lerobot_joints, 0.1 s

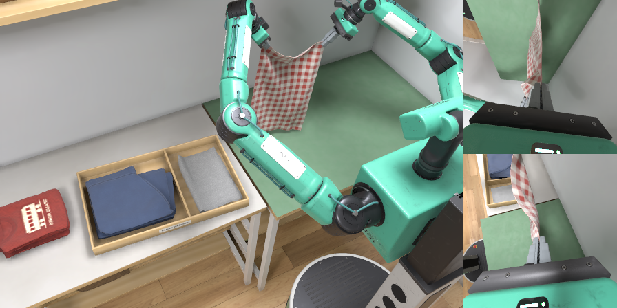R joints 103 32 -71 78 107 -82 -31, 690 -97 1230, 23 55 -80, 97 -18 16, 2. L joints 118 30 -93 60 131 -86 127, 713 150 1280, 11 -57 -82, 99 5 10, 2. Torso joints 584. Base. Camera -338 843 2166, 57 -31 -76, -45 -89 3
{"right_j1.pos": 103.1, "right_j2.pos": 32.2, "right_j3.pos": -71.2, "right_j4.pos": 78.2, "right_j5.pos": 107.0, "right_j6.pos": -82.2, "right_j7.pos": -31.4, "right_grip.pos": 2, "left_j1.pos": 118.3, "left_j2.pos": 30.2, "left_j3.pos": -93.2, "left_j4.pos": 59.8, "left_j5.pos": 131.2, "left_j6.pos": -86.0, "left_j7.pos": 126.8, "left_grip.pos": 2, "t1.pos": 584.0, "forward.pos": 0.0, "left.pos": 0.0, "turn_left.pos": 0.0}

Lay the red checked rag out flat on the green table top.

{"right_j1.pos": 106.9, "right_j2.pos": 27.4, "right_j3.pos": -72.7, "right_j4.pos": 68.4, "right_j5.pos": 106.2, "right_j6.pos": -90.3, "right_j7.pos": -39.6, "right_grip.pos": 0, "left_j1.pos": 116.1, "left_j2.pos": 31.3, "left_j3.pos": -91.4, "left_j4.pos": 59.8, "left_j5.pos": 131.9, "left_j6.pos": -83.7, "left_j7.pos": 123.1, "left_grip.pos": 0, "t1.pos": 584.1, "forward.pos": 0.1, "left.pos": 0.0, "turn_left.pos": 0.0}
